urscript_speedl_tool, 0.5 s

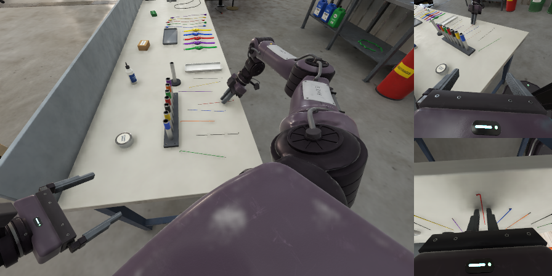R 85 533 634, -57 81 -9, 15 0 -99, 16. L -246 381 110, 50 56 66, 68 23 -70, 110. Camera 549, 0 80 59, 100 0 0

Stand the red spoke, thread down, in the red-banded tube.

speedl(in_tool([0.000, 0.000, 0.000, 0.00, 0.01, 0.00]), a=5) # right
rq_move(250) # right
speedl(in_tool([0.000, 0.000, 0.000, 0.00, 0.00, 0.00]), a=5) # left
rq_move(0) # left
